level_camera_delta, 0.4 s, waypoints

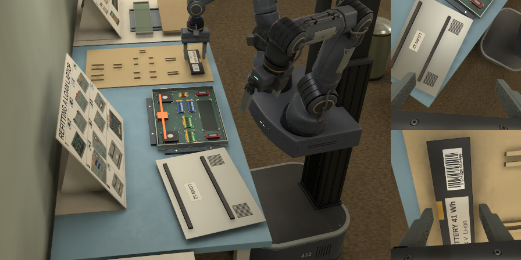R 9 1082 1936, -1 100 0, -99 -1 -13, 63. L 183 793 1189, -18 96 22, 78 0 63, 110. Base. Camera 1907, 1 60 80, 100 -1 0

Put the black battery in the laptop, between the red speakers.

R500516500500500500500 L500500500500500500500 B500500500
